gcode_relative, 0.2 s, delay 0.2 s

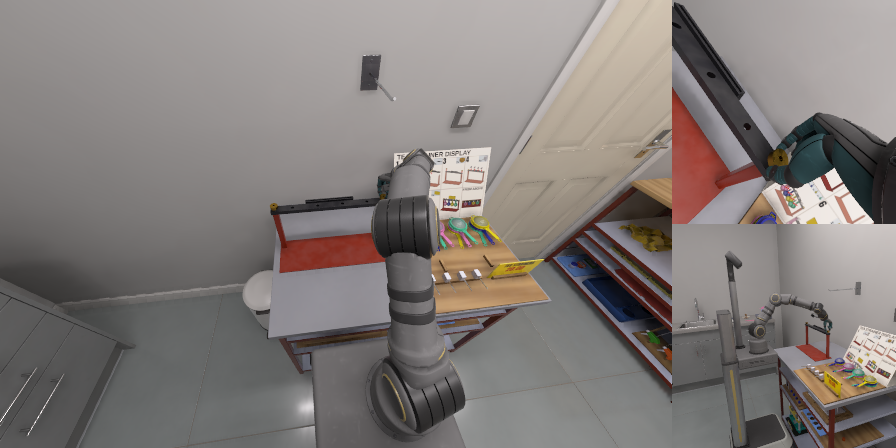R 591 -97 1049, 0 0 -100, 98 20 0, 11, tips 11 21 104, 14 53 105, 5 36 61. Base. Head -8 47. Camera 19 148 1554, 67 -9 -73, -14 -99 0

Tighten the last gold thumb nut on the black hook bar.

G91 G1 X0.0 Y0.0 Z0.0 A0.0 B0.0 C0.0 S17.9
M100 (thumb) -2.2 -1.4 0.3
M100 (index) 2.8 1.9 0.2
